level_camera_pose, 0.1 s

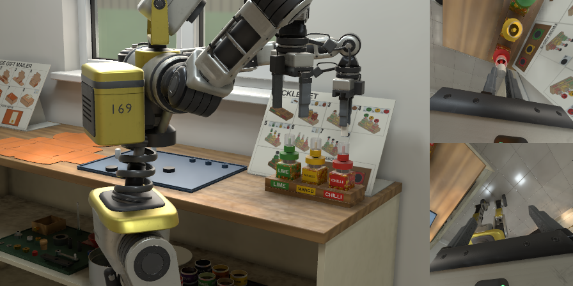R 166 247 1422, 0 100 0, 37 0 -93, 110. L 359 347 1776, 0 100 0, 46 0 89, 19. Base. Camera 1427, 0 23 97, 100 -1 0
R541562605500600500537500407110 L590587694500600500546500589019 B500500500

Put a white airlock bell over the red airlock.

L590588694500600500546500589016
